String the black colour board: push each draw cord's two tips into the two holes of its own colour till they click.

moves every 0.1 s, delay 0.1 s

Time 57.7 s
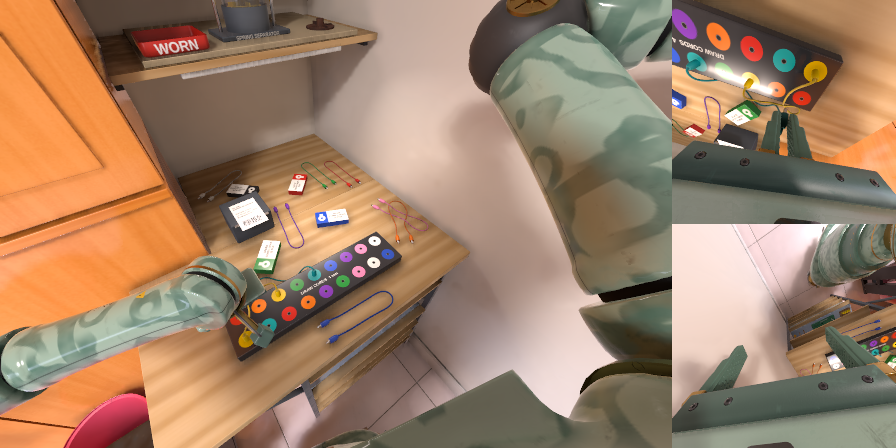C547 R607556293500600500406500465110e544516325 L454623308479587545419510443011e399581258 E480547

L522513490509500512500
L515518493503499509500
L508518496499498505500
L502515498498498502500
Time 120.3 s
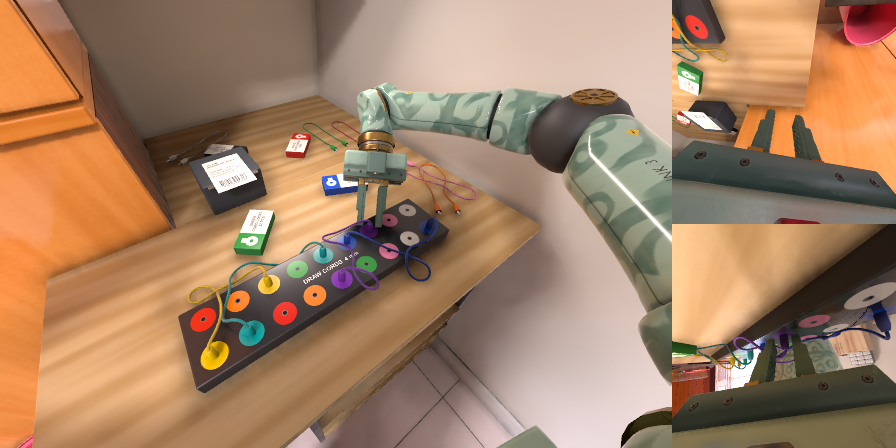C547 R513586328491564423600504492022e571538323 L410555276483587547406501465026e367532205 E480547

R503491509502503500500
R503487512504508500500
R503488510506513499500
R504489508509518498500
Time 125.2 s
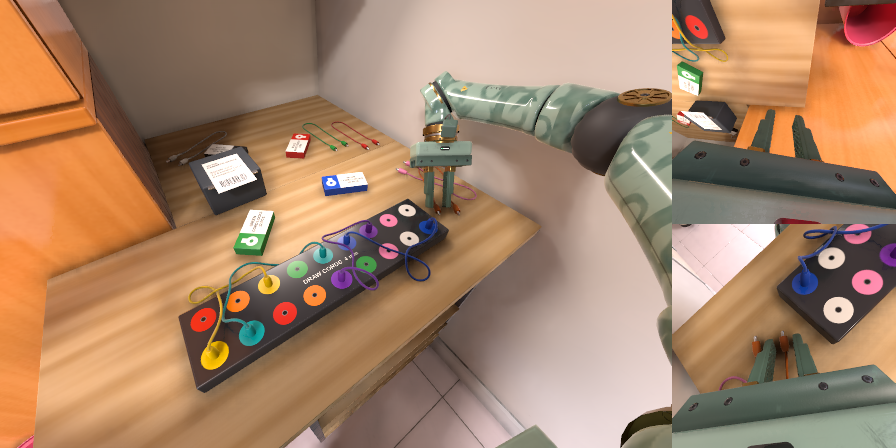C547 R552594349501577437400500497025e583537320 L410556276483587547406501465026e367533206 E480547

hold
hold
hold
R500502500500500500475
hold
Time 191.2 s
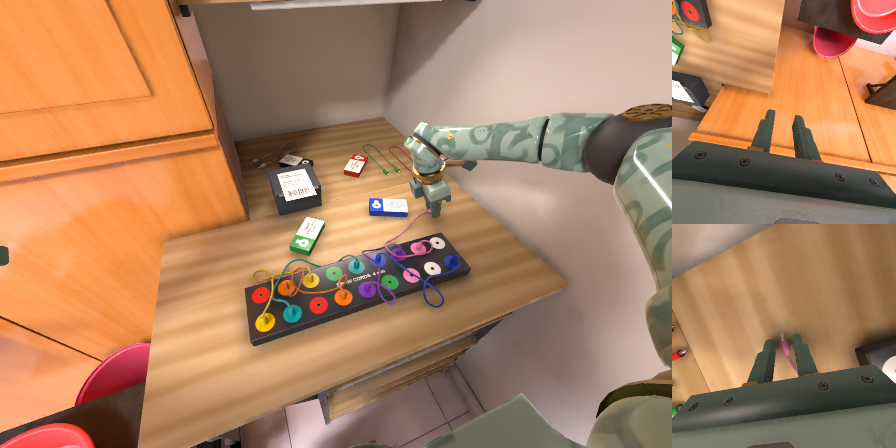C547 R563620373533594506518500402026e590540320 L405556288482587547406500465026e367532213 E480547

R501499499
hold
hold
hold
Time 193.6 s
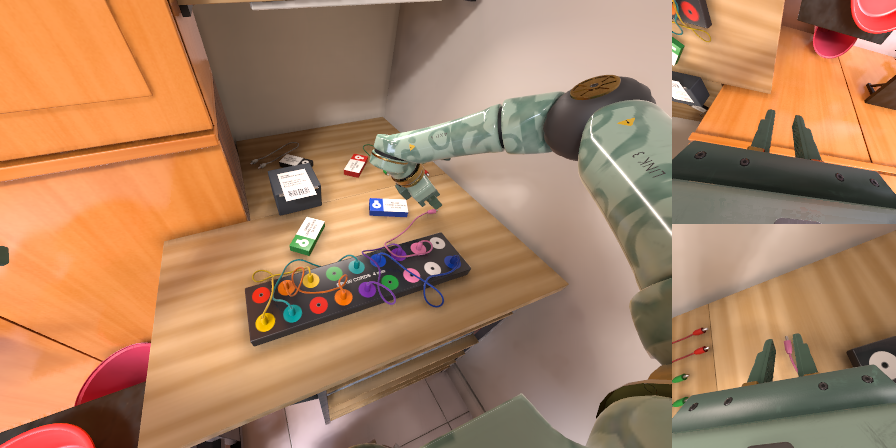C547 R562613373565574515522501402026e575536325 L405556288482587547406500465026e367532213 E480547

R500502500500500500500
hold
hold
hold
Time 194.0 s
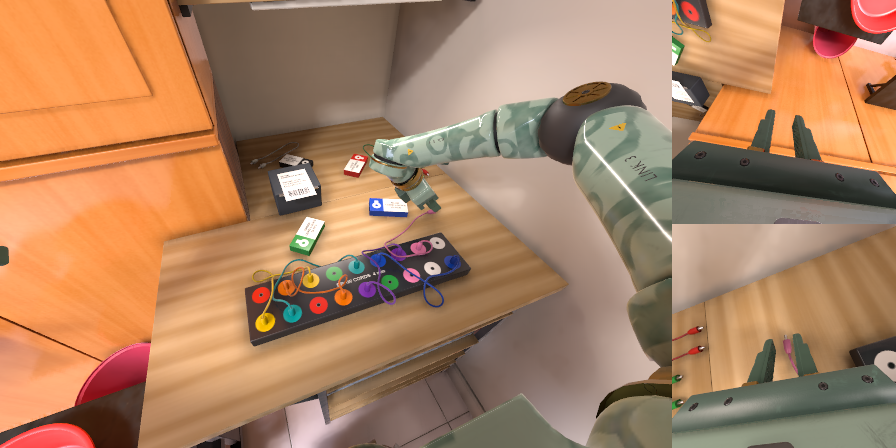C547 R562614373565574515522501402026e575536325 L405556288482587547406500465026e367532213 E480547

R500505499
R500510498499501500500
R500512498
R500510500
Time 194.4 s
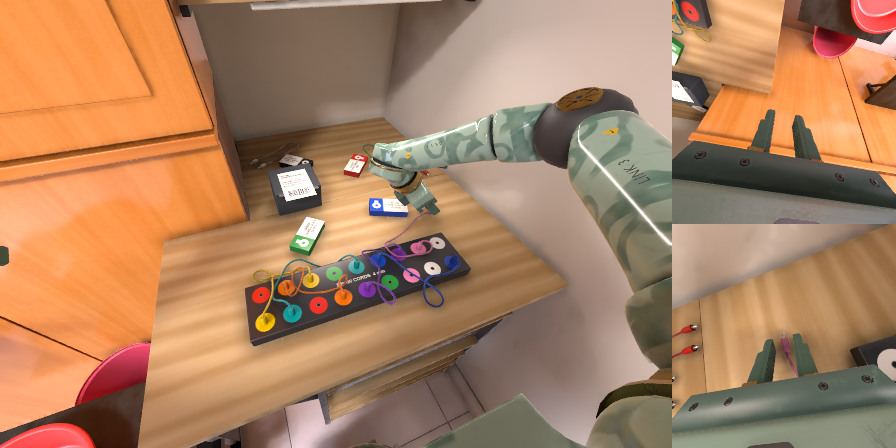C547 R562617372565574513521500402026e574538325 L405556288482587547406500465026e367532213 E480547

R500508500
R500506500
hold
hold
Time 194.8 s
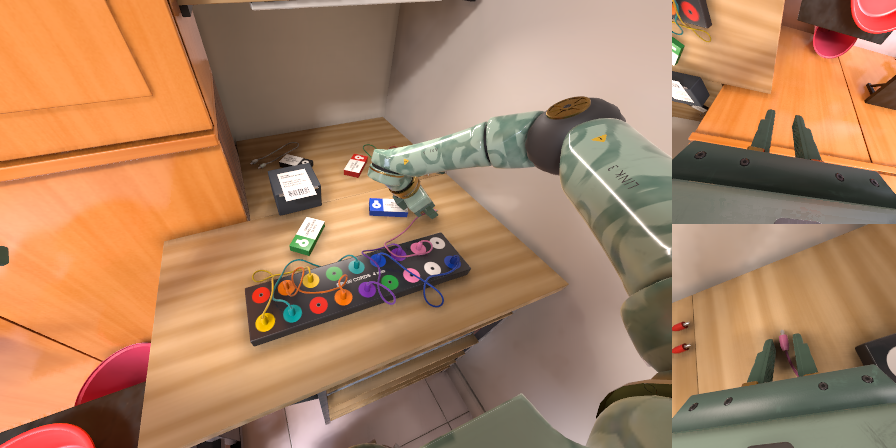C547 R562620373566574514521500402025e573540325 L405556288482587547406500465026e367532213 E480547

R500501499500500500500
R500501499500500500474
hold
hold
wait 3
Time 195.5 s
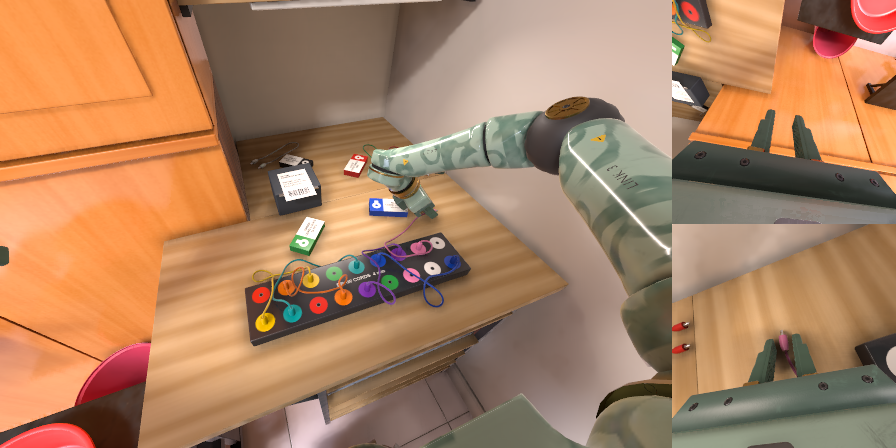C547 R562620372566574514521500402011e573540326 L405556288482587547406500465026e367532213 E480547

hold
hold
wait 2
R500492498499499501500
R499484496497498501500
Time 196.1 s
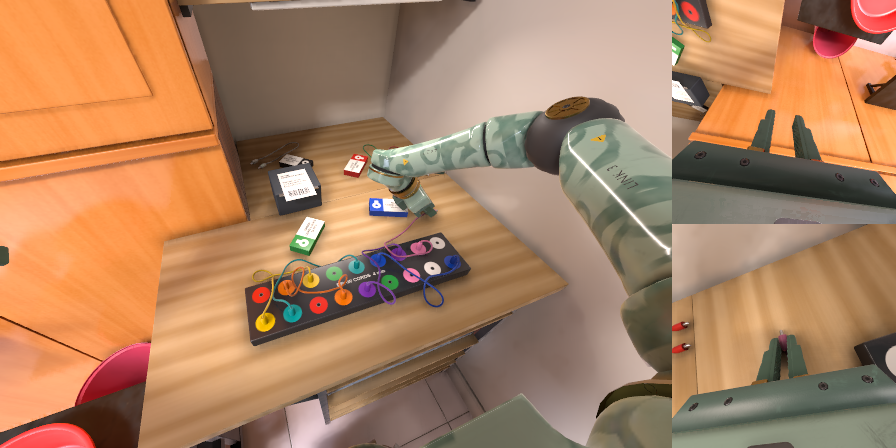C547 R562619372565575513521499402011e573539325 L405556288482587547406500465026e367532213 E480547

R498478494493494500500
R497478492489489499500
R496478491485484498500
R495479489482481498500
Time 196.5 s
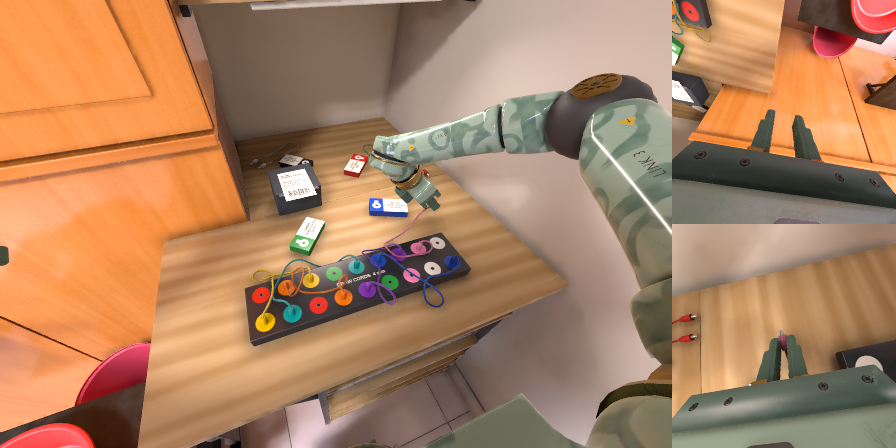C547 R560610369564576512536485408011e576532324 L405556288482587547406500465026e367532213 E480547

R494481486481479497500
R494483484480478496500
R492485483480477496500
R491486483480477496500
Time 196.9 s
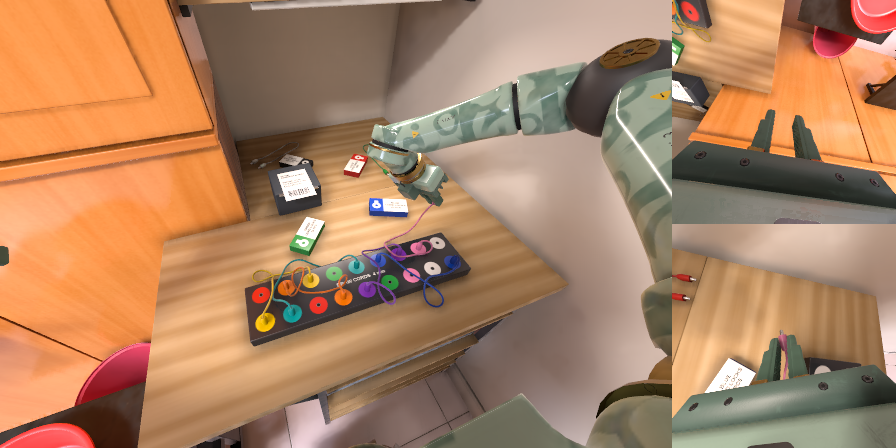C547 R558603363563576512561460432011e576524323 L405556288482587547406500465026e367532213 E480547

R492489482480478496500e499490498
R492491481480478495500e498494499
R491494481480478495500e496492499
R490494481480478495500
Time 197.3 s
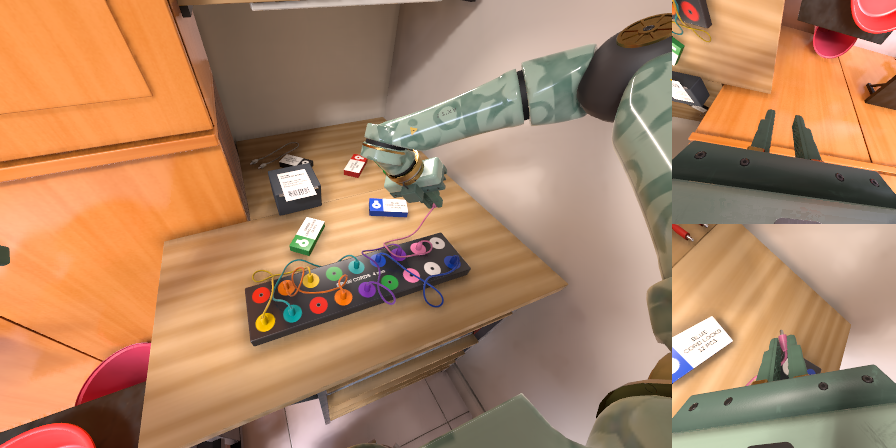C547 R554599355565575511575441470011e575520322 L405556288482587547406500465026e367532213 E480547

R491496481480478495500e494495500
R491496482480478495500e495496500
R492498481480478495500
R492499481480478495500
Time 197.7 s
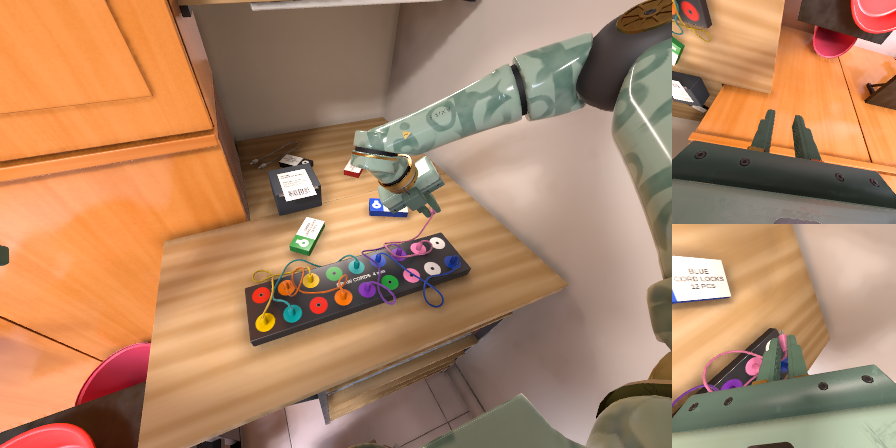C547 R550597348567574511573432513011e572517322 L405556288482587547406500465026e367532213 E480547

R491499482480478494500
R491499482480478494500e490498501
R491500481480478494500e493503502
R492501482480478495500e492499501
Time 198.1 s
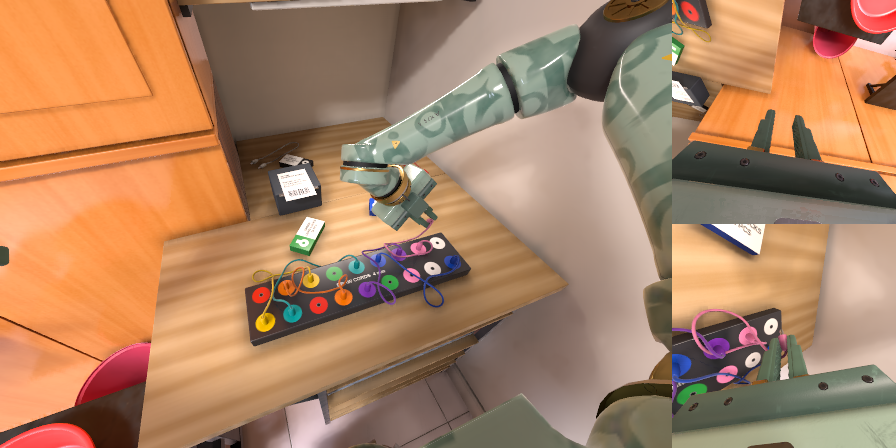C547 R547597340569571512556437554011e568516323 L405556288482587547406500465026e367532213 E480547

R492501482479478495500e487494501
R491501482480479494500e485495500
R491501482480478494500
R492502482480479495500
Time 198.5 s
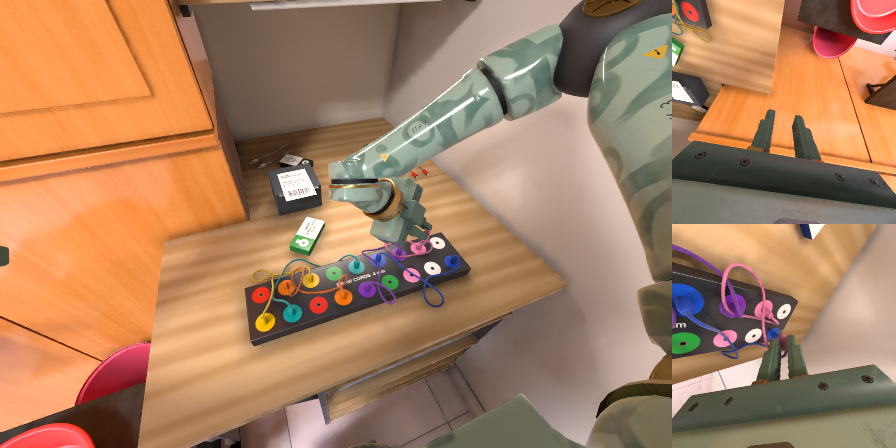C547 R543598332571569514528454585011e562514322 L405556288482587547406500465026e367532213 E480547

R492503481479479495500
R492503482479479494500
R492505483481481494500
R492507483483483495500
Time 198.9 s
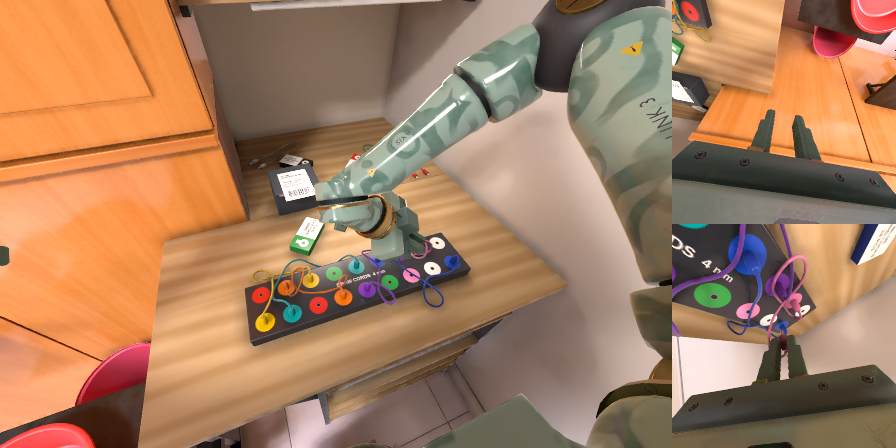C547 R540599325572568516497481598011e555514322 L405556288482587547406500465026e367532213 E480547

R493511485485487497500
R494514488488491498500
R497515493493496499500
R499514498497499500500
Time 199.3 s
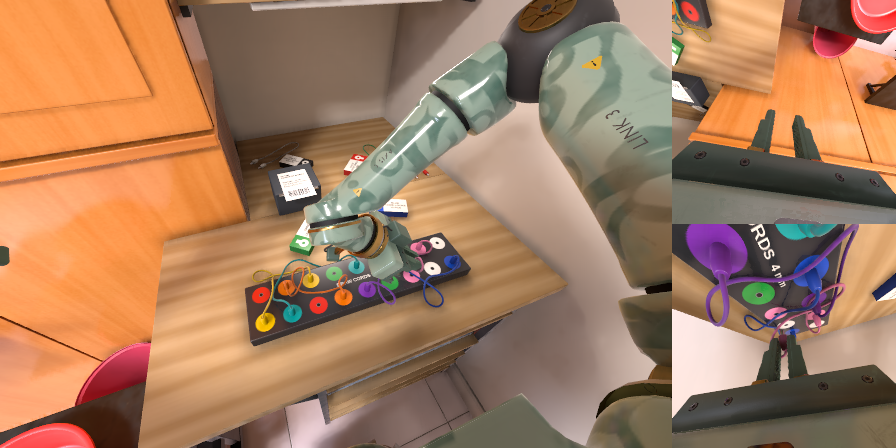C547 R537605320572567514482499598011e549518323 L405556288482587547406500465026e367532213 E480547

R500509500
hold
R501499499500500500500
R501499499
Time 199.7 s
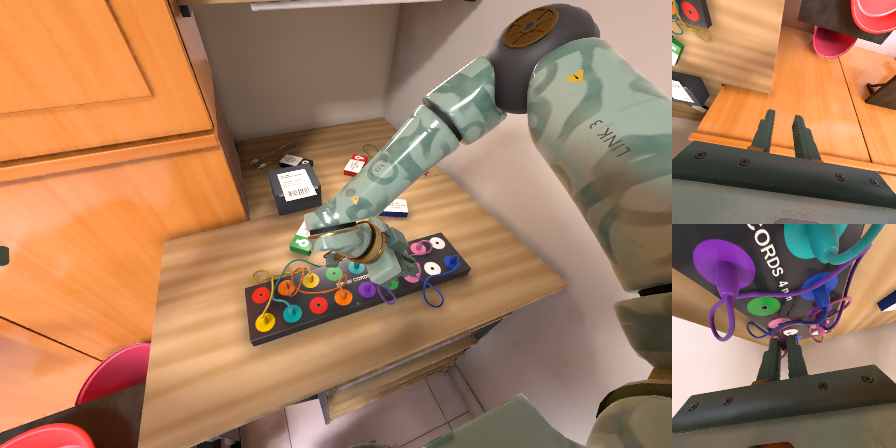C547 R537607320572568513482500598011e549519324 L405556288482587547406500465026e367532213 E480547

hold
hold
R497500499
R495501498501500500500
R494502497
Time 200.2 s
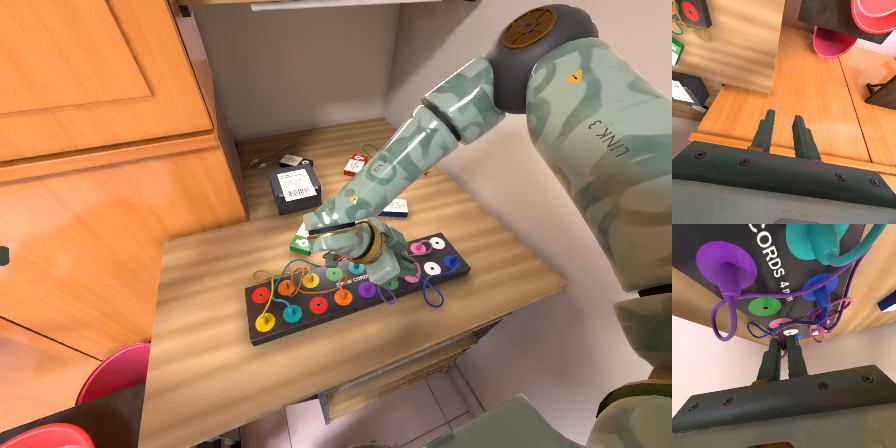C547 R536607319572568514482499598011e548520324 L405556288482587547406500465026e367532213 E480547

R494502497502500501500
R496503499
R499504500
R502504502
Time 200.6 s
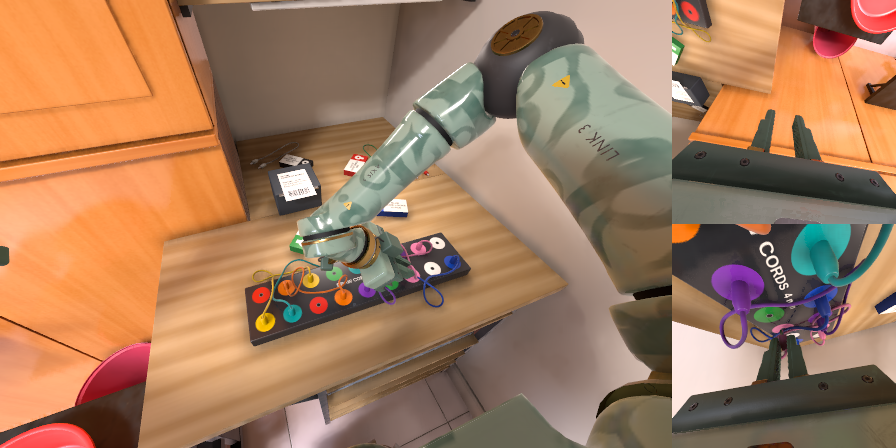C547 R535609319572568515482498598011e546521324 L405556288482587547406500465026e367532213 E480547

R504502503
R506500504
R506499505
R506499505
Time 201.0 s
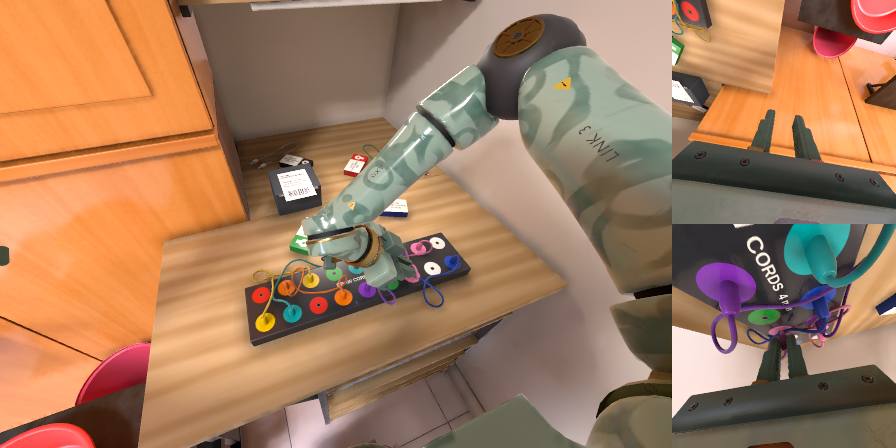C547 R537609321572568515482498598011e548521324 L405556288482587547406500465026e367532213 E480547

R505499505
R505499505e507502501
R505500505e510505502
R506500505e510506502
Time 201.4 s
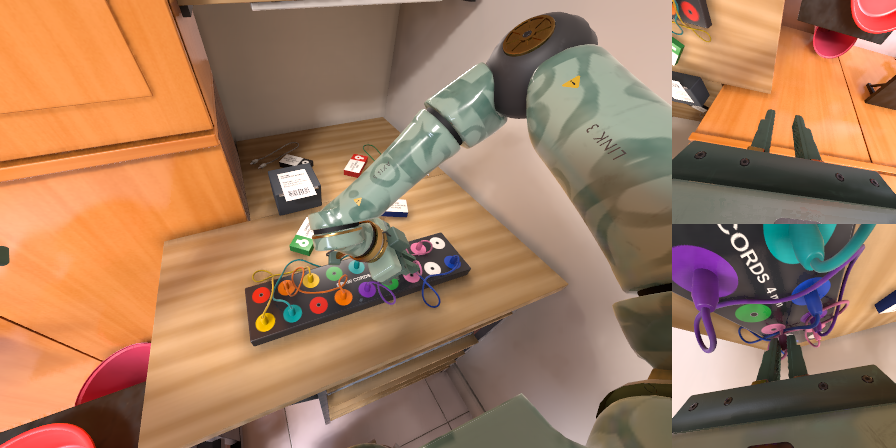C547 R539609323572568515482498598011e551522325 L405556288482587547406500465026e367532213 E480547

R505499504e508503501
R502498501
R499497497
R495494490
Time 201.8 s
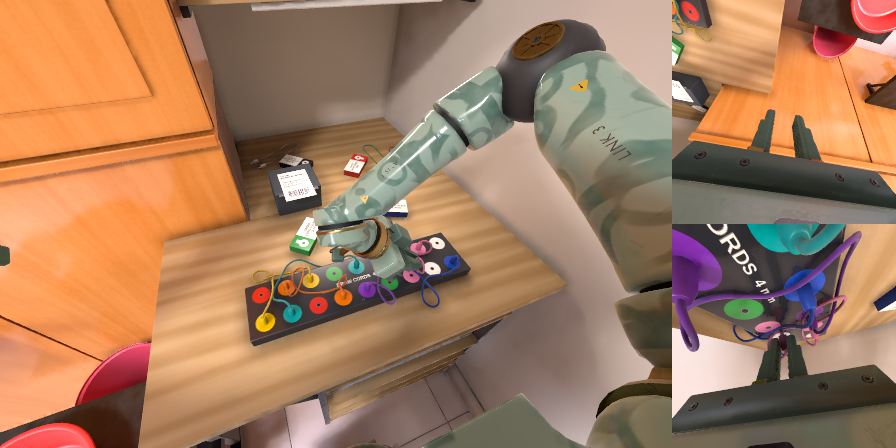C547 R540609324572568515482498598011e553522325 L405556288482587547406500465026e367532213 E480547

R493492486
R495494489
hold
R500499499
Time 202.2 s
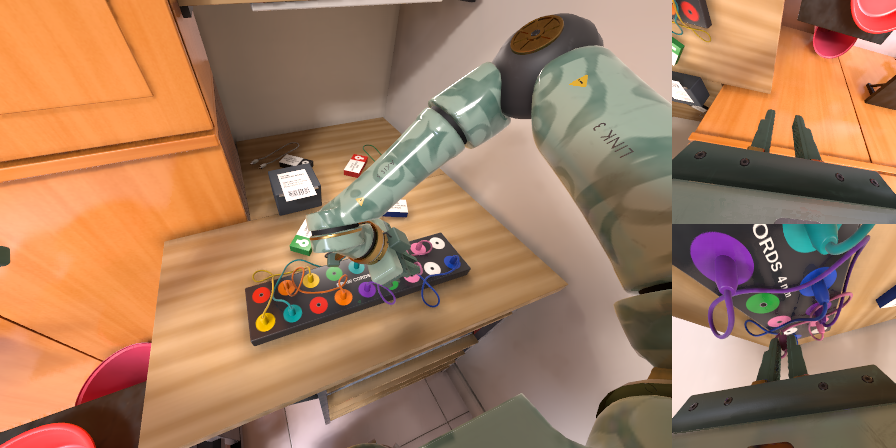C547 R538607320572568515482497598011e552521324 L405556288482587547406500465026e367532213 E480547

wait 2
R500504499
R499508500
R500507500
R500504500
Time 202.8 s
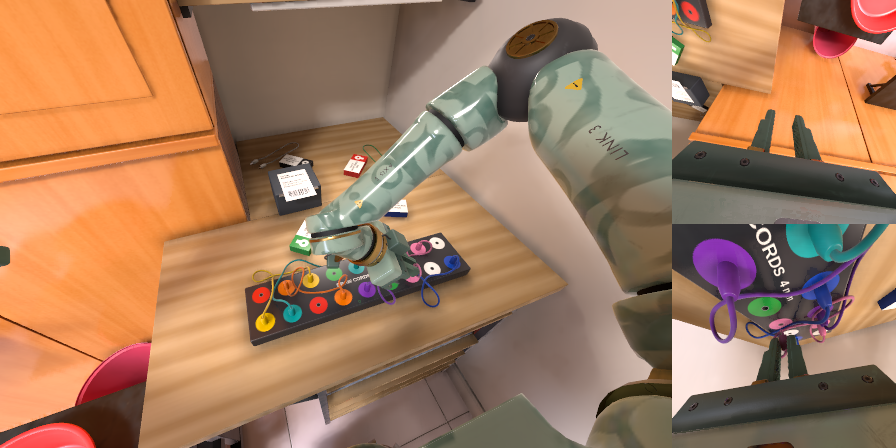C547 R537609320572568515482498598011e551523325 L405556288482587547406500465026e367532213 E480547

R501503499
R501504499
R501505500
R501505500499500501500
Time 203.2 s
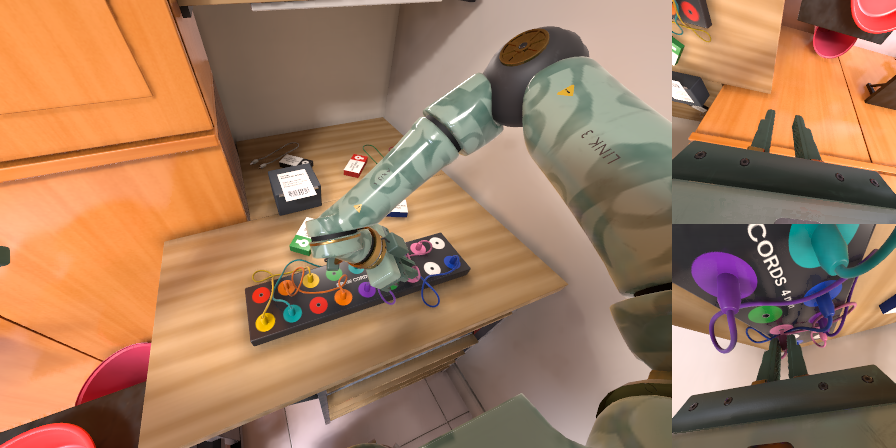C547 R537610320572568515482497598011e550524325 L405556288482587547406500465026e367532213 E480547

R501506500
R501508500
R501509500499500501500
R501510500
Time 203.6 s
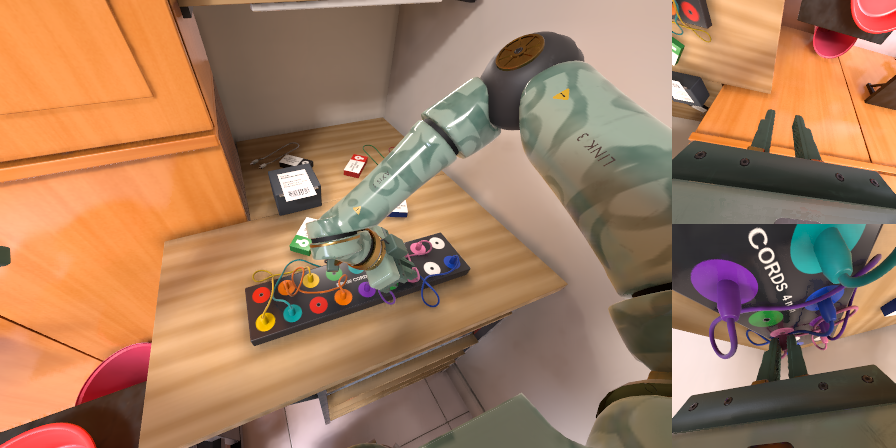C547 R537611320572568515482498598011e550525326 L405556288482586547406500465026e367532214 E480547

hold
hold
R501504500
R501502500500500501500
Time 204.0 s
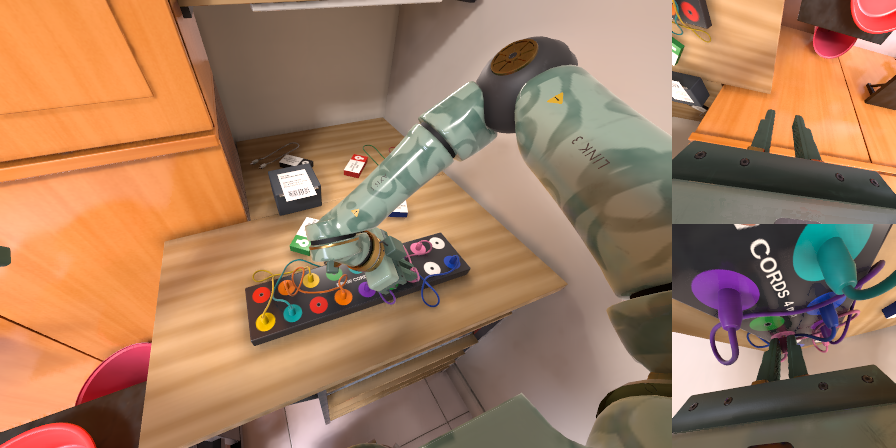C547 R537612320572568514482498598011e550526326 L405556288482587547406500465026e367532214 E480547

R501500500
R501499500
hold
hold
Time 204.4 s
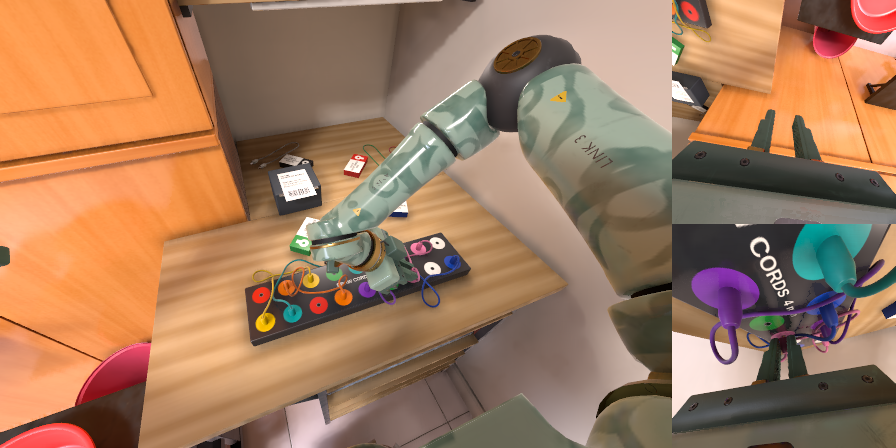C547 R537612320572568514482498598011e550525325 L405556288482587547406500465026e367532213 E480547

hold
R500499500
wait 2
R500499500500500499510
R500499500500500499505
hold
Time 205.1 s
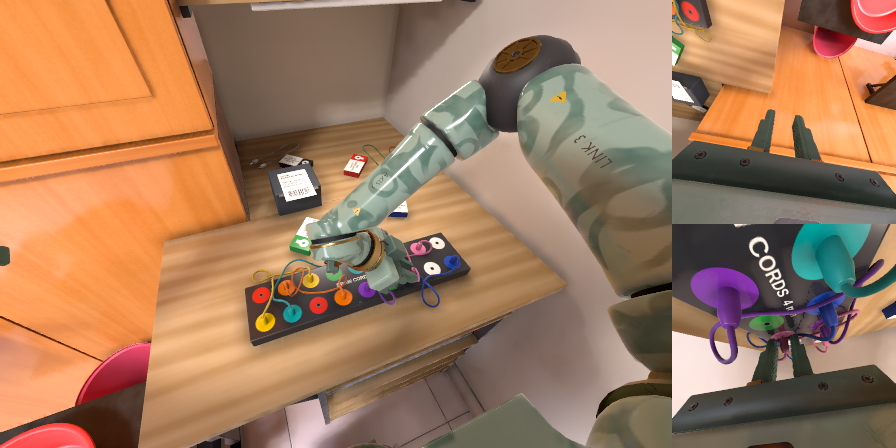C547 R537612320572568514483498598015e550525325 L405556288482587547406500465026e367532213 E480547

hold
R501499499500500503500
R501498499499500509500
R501497499497500515500
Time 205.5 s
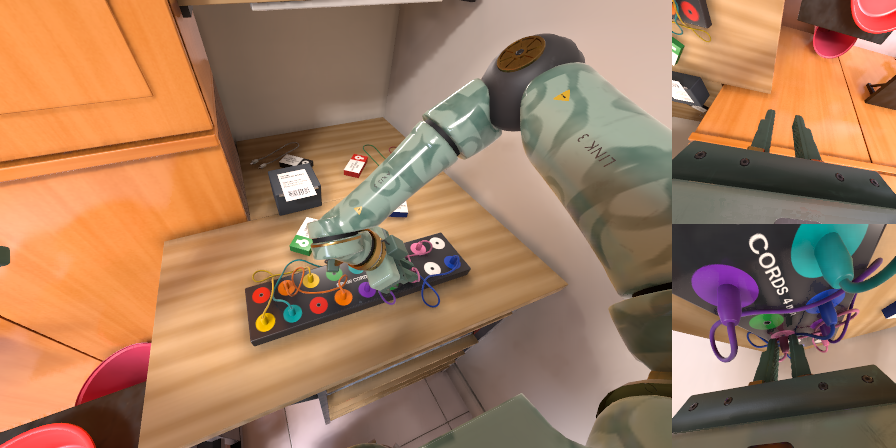C547 R538611320568572514483498598016e554525325 L405556288482587547406500465026e367532213 E480547

R500497499495499520500
R500497499495499522500
R501496500495500523500
R501497499495500521500
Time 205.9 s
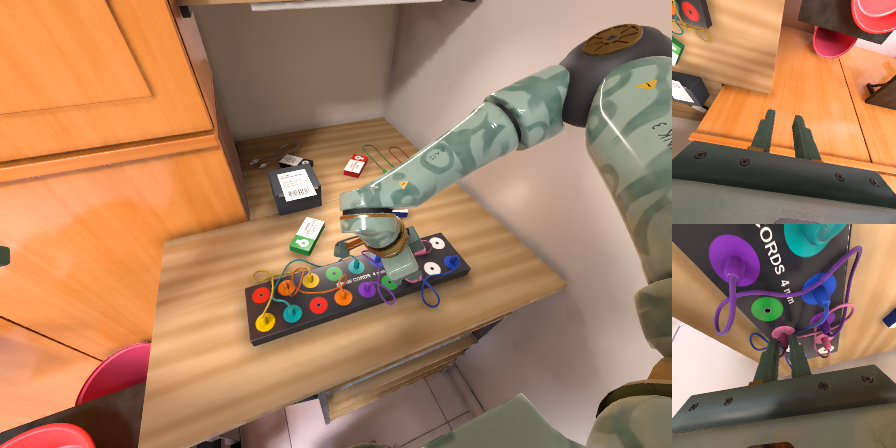C547 R537610320543590508482499598016e576524323 L405556288482587547406500465026e367532213 E480547

R500497499496500518500
R500498499498500512500
hold
R500500500499500501484
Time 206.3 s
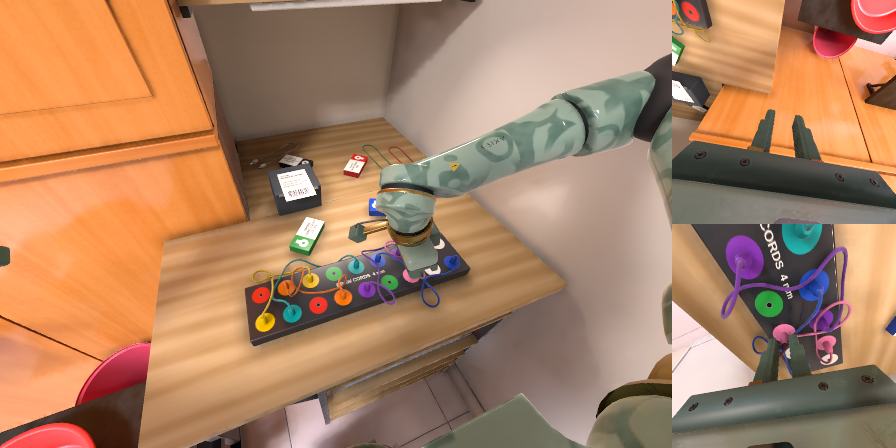C547 R538609320526597505483500598016e589526319 L405556288482587547406500465026e367532213 E480547

R500500500
R500499500500500500500
hold
hold
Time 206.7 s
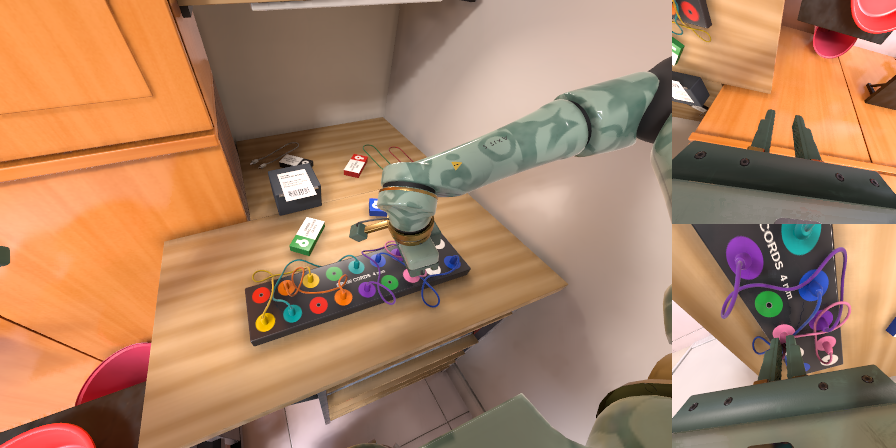C547 R537609320526597504483500598008e589525319 L405556288482587547406500465026e367532213 E480547

R501500499
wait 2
R501502499
R501505499
R502507499499500500500
R502509499
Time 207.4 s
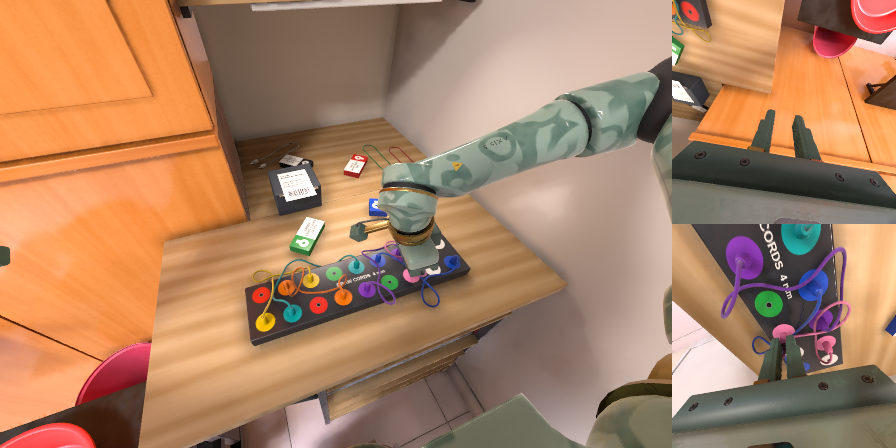C547 R537609320526596505483500598008e589526319 L405556288482586547406500465026e367532214 E480547

R503513499
R503516499
R503513499498500500500
hold
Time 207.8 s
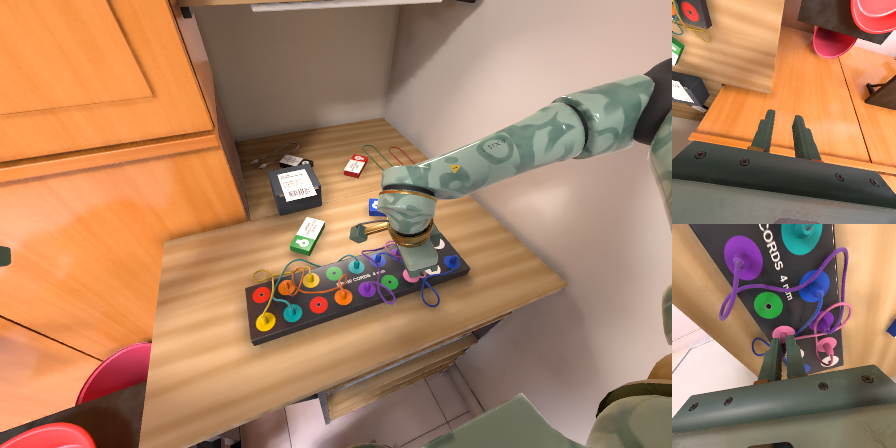C547 R538610321526596505483500598008e589526320 L405556288482586547406500465026e367532214 E480547

R502509499
R502505499499500501500
R501502499500500501500
R501500499
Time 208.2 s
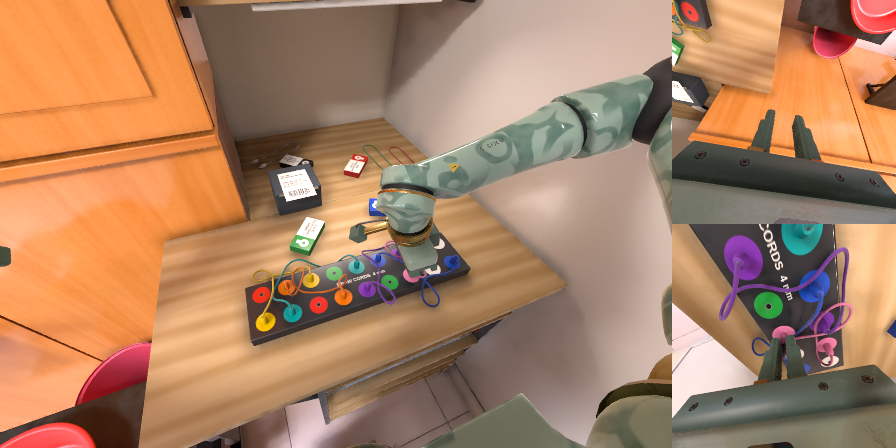C547 R538610320526597504482501598008e589526319 L405556288482587547406500465026e367532213 E480547

hold
R500499499
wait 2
R500500499500500500514
hold
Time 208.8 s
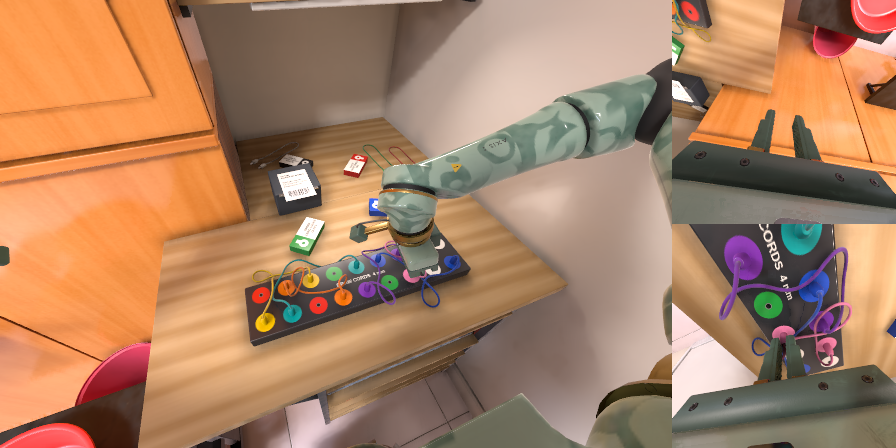C547 R538610320526597504482500598008e589526319 L405556288482587547406500465026e367532213 E480547

hold
hold
R499492500500499499511
R495478500500498499500
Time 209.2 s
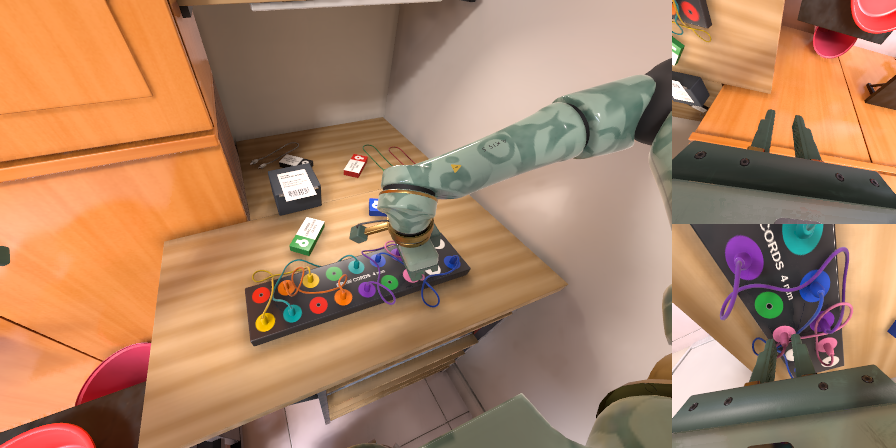C547 R538610320526597504482501598033e589526319 L405556288482587547406500465026e367532213 E480547

R494470508501494498500
R496471524501488497500
R500479541501482495500
R501488554502478494500
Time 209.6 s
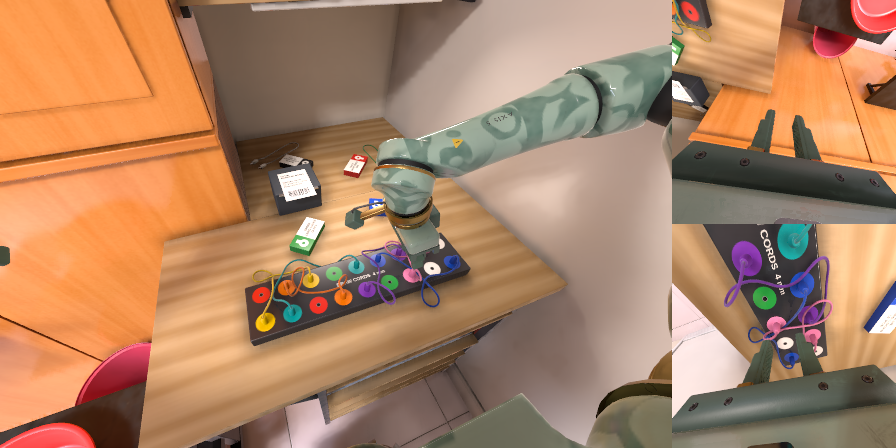C547 R536599327528596509470500595033e587518318 L405556288482586547406500465026e367532213 E480547

R502494562503476494500
R502497564504476494500e492504505
R503498565505476495500e494508505
R503500565505475495500e492507506
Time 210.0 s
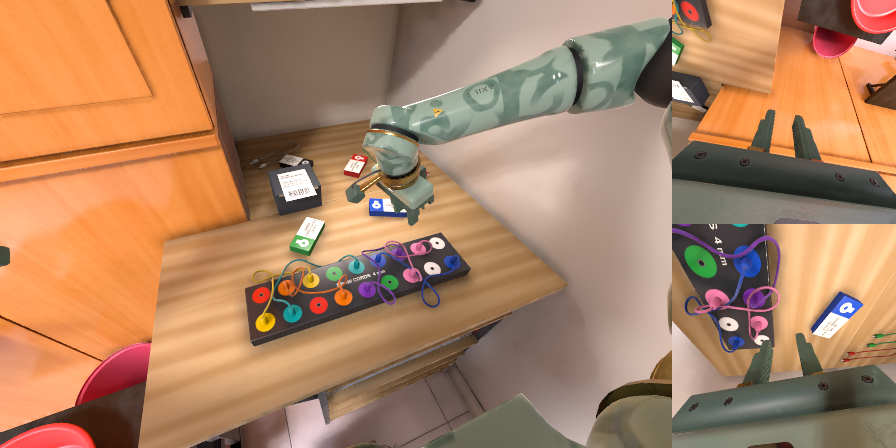C547 R536597352530593522440501580033e583517319 L405556288482587547406500465026e367532213 E480547

R503499565505475495500e491507505
R503499565506475495500
R503500564506475496500
R503500565507475497500
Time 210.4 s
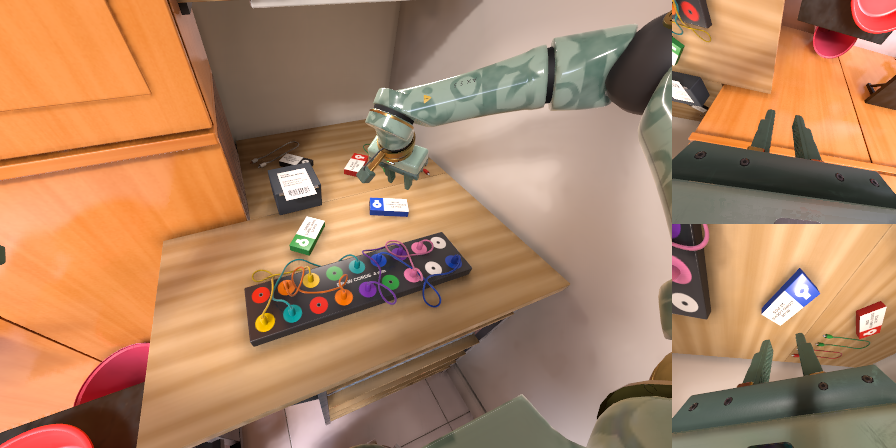C547 R537596379525589538415501553033e579520321 L405555288482587547406500465026e367532213 E480547

R503502564507475498500
R502506561507476498500
R503513555506478498500
R502519546505482499500
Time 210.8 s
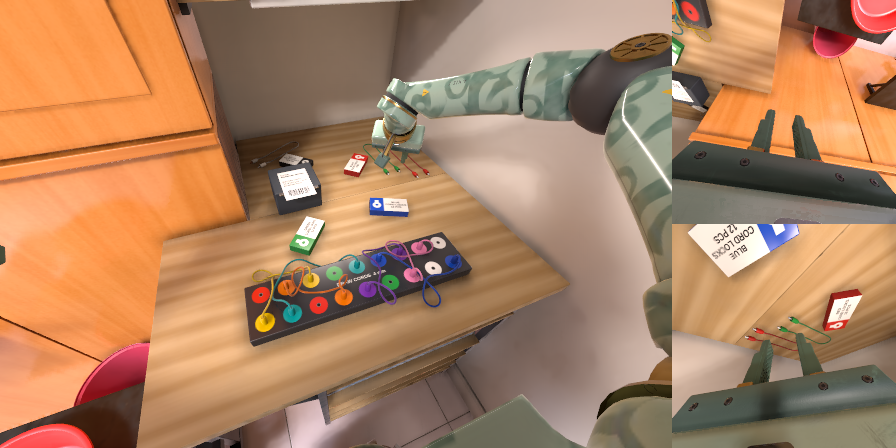C547 R537598406511585552402500521033e574529324 L405555288482587547406500465026e367532213 E480547

R501523533504487500500
R501527518503492500500
R501526507503496500500
R500521502
